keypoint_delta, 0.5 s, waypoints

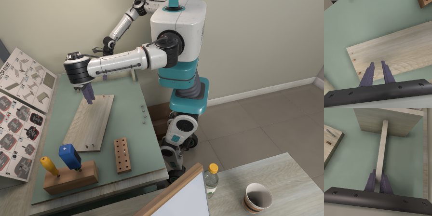R -442 735 1110, -33 94 -9, -27 0 96, 16. L -431 675 789, -1 100 0, -13 0 -99, 28. Base. Camera 1534, -3 69 72, 100 4 0

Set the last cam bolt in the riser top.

R500501500496499515504499484 L605506352513499497490500498 B500500500
